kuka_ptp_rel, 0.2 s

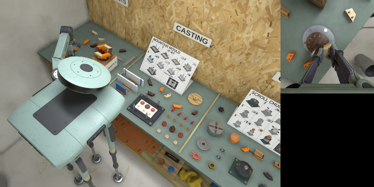R joints -108 106 80 72 78 104 93, 428 556 118, -1 0 -100, -87 -50 1, 21. Torso joints 605. Base. Camera -249 -577 1318, 49 33 -81, 61 -79 5

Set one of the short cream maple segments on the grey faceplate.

PTP_REL {A1 -0.64, A2 -1.54, A3 1.60, A4 1.73, A5 0.27, A6 -2.42, A7 -0.54}
GRIP(11.9)
